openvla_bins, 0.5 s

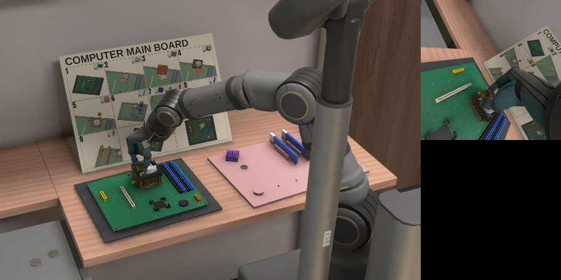R -165 59 1572, -1 85 52, -72 -37 59, 7, tips 13 25 105, 13 51 105, 5 38 53. Base. Camera 1831, 1 -85 -52

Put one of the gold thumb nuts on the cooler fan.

129 133 132 128 128 128 0 128 128 127 128 129 129 128 128 128 128 128 128
